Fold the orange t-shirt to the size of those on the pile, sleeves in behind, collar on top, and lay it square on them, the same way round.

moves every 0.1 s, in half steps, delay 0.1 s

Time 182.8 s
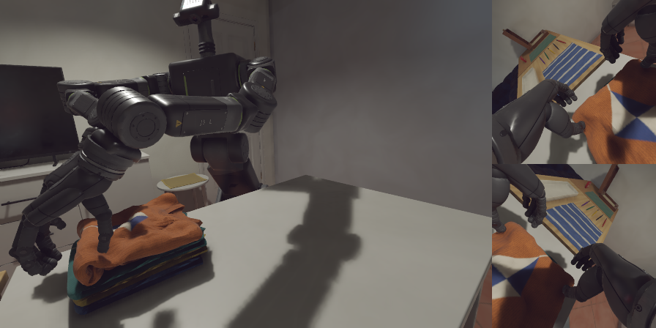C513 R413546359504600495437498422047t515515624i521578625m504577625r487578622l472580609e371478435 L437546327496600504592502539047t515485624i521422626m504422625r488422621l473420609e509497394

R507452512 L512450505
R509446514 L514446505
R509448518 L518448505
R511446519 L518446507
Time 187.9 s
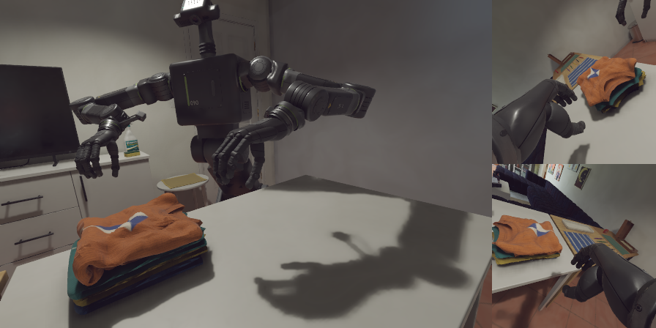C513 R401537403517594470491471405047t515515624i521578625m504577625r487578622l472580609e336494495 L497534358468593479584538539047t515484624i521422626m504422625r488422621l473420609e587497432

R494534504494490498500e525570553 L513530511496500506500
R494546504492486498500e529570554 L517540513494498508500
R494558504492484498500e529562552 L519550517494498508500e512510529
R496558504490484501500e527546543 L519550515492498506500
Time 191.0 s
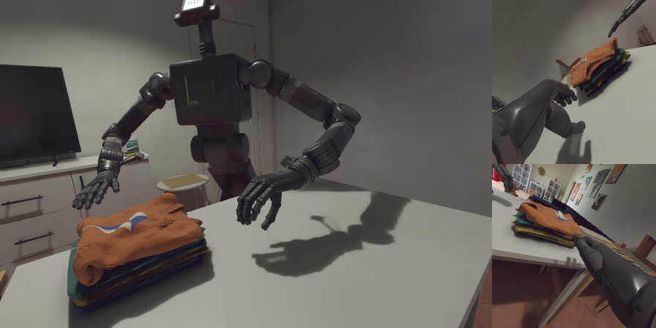C513 R400565403526589463514459410029t557603575i527643597m504652603r482644598l460622586e349517510 L504559364457585469577552537047t515484624i521422626m504422625r488422621l473420609e584513449

R512484497498496500500
R520478495496494502500
R525476490496492502500t501500500
R535474486496492502500
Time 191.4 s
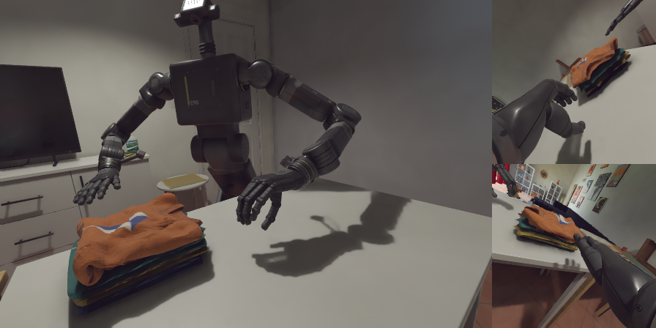C513 R404561402526589462518457412029t556604574i527643597m504653602r482645598l460623585e348517509 L504559364457585469577552537047t515484624i521422626m504422625r488422621l473420609e584513449

R541472482496492502500t499500500
R553472477494490504500t497501500
R560474472494490504500t496501500
R568476468494488504500t499500500
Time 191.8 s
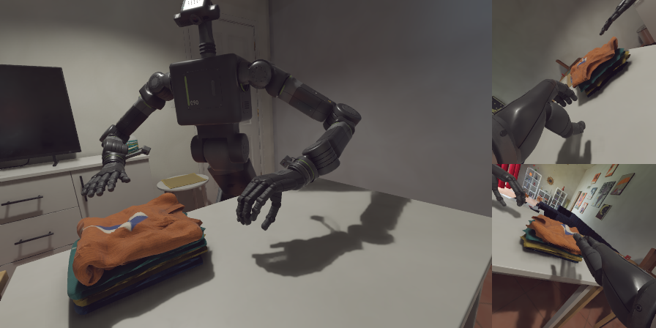C513 R413556397527588461525455414029t554604574i527643597m504653602r482645598l460623585e351521502 L504559364457585469577552537047t515484624i521422626m504422625r488422621l473420609e584513449

R572480464494488504500
R576484461494488504500
R578490459494488504500
R574496460494488504500
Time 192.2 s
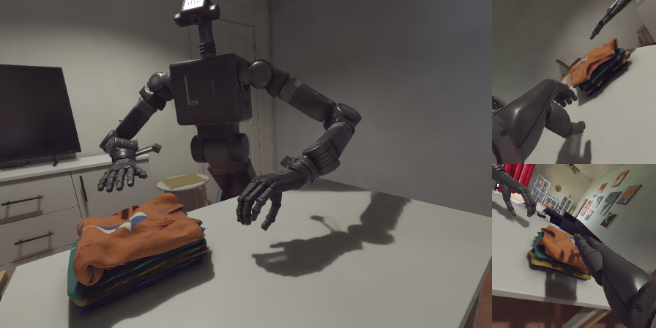C513 R426553391527588460532453418029t555604574i527643597m504653602r482645598l460623585e356525493 L504559364457585469577552537047t515484624i521422626m504422625r488422621l473420609e584513449

R570502462494488502500
R562506466494490502500
R552510471492490502500
R543514473492490504500 L498498500
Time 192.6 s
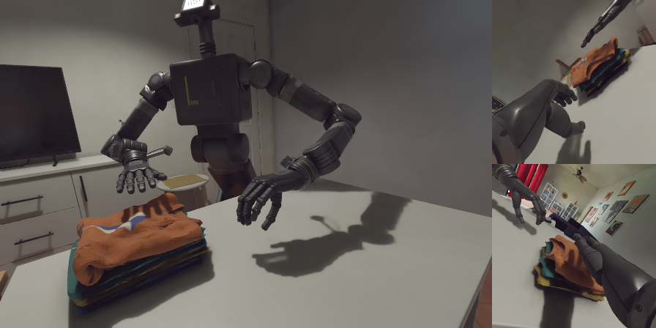C513 R441554383528587458540450423029t555604574i527643597m504653602r482645598l460623585e365530480 L504559364457585469577552537047t515484624i521422626m504422625r488422621l473420609e584513449

R533516480494490504500
R523516485496492502500
R517518489496492502500
R510518491496494502500
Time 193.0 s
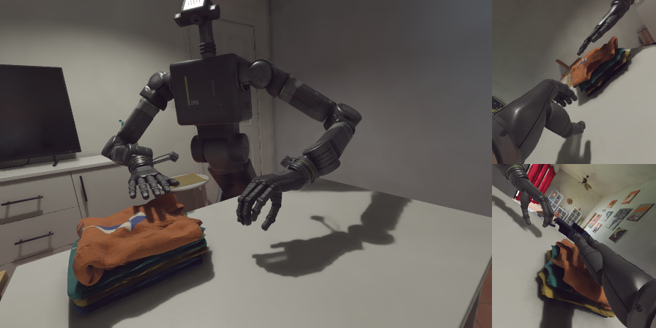C513 R447558380528586457546449427029t555604574i527643597m504653602r482645598l460623585e369530475 L504559364457585469577552537047t515484624i521422626m504422625r488422621l473420609e584513449

R506514496
R500508500498498500500
R500502500500498500500
R498500500
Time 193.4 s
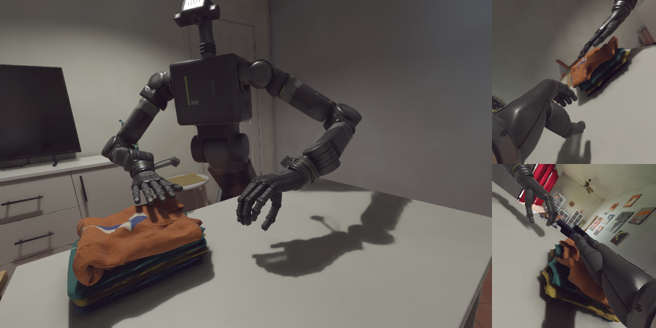C513 R448560379529586457548448429029t555604574i527643597m504653602r482645598l460623585e369530474 L504559364457585469577552537047t515484624i521422626m504422625r488422621l473420609e584513449

hold
R498500502
hold
hold
R498498502
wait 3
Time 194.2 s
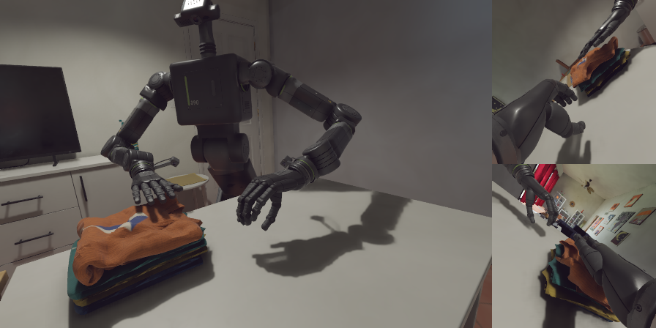C513 R448560379529586457548448429029t555604574i527643597m504653602r482645598l460623585e369530474 L504559364457585469577552537047t515484624i521422626m504422625r488422621l473420609e584513449

R498502502
R498506500
R496510500
R498512500
R498512502
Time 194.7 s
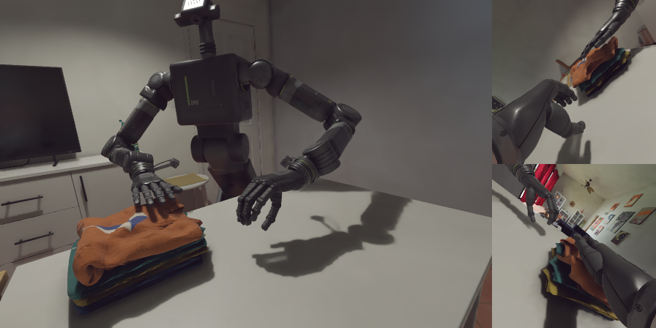C513 R448562379529586457548448429029t555604574i527643597m504653602r482645598l460623585e369530475 L504559364457585469577552537047t515484624i521422626m504422625r488422621l473420609e584513449

R500512500
R498510500
R498510500
R498510500
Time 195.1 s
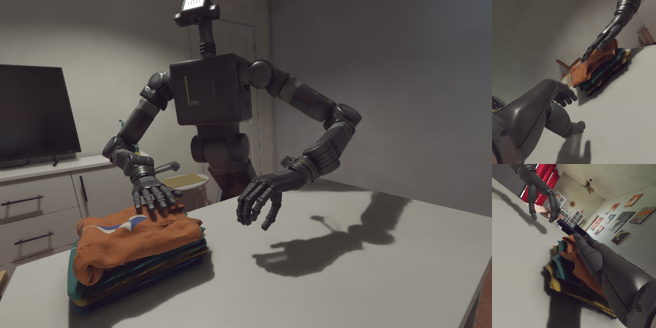C513 R448564379529586457548448429029t555604574i527643597m504653602r482645598l460623585e370531475 L504559364457585469577552537047t515484624i521422626m504422625r488422621l473420609e584513449

R498512500
R500512500
R498512502
R498512502
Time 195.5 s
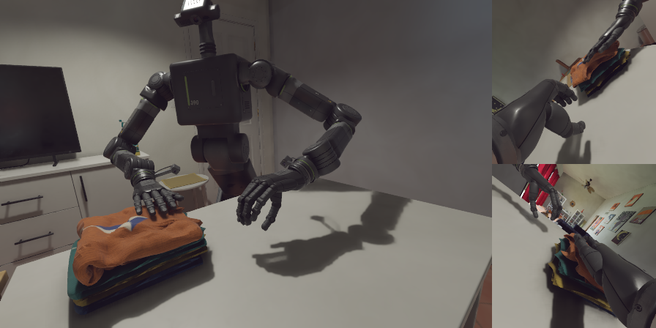C513 R448567379529586457548448429029t555604574i527643597m504653602r482645598l460623585e370531475 L504559364457585469577552537047t515484624i521422626m504422625r488422621l473420609e584513449

R498512500
R498512500
R498512500
R498512500
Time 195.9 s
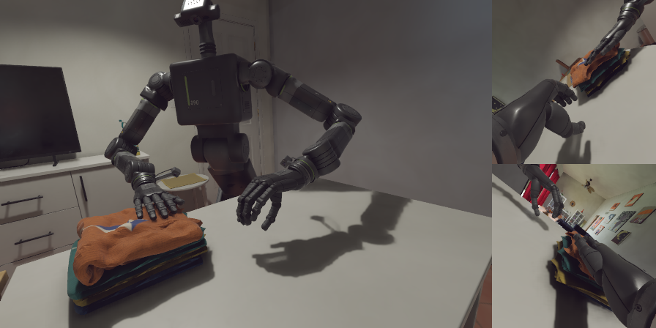C513 R448569379529586457548448429029t555604574i527643597m504653602r482645598l460623585e371532475 L504559364457585469577552537047t515484624i521422626m504422625r488422621l473420609e584513449

R500512500
R500510500
R498512502
R498510500
